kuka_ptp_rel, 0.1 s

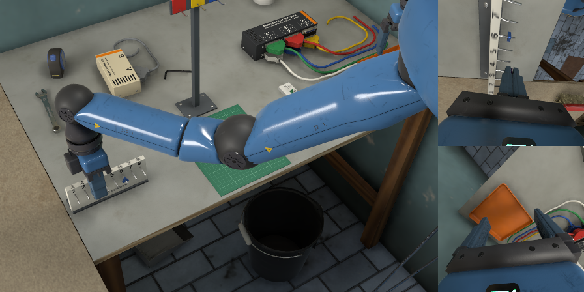R joints -21 45 59 0 -104 21, 638 3 136, 0 0 -100, 0 100 0, 94. L joints 70 41 55 -6 -103 47, 251 749 77, -14 -7 -99, -87 -46 16, 4. Torso joints 725. Base. Camera -493 563 1013, 68 -6 -73, -6 -100 2

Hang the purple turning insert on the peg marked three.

L: PTP_REL {A1 -0.07, A2 0.25, A3 -0.50, A4 0.02, A5 0.24, A6 0.09}
L: GRIP(0.1)
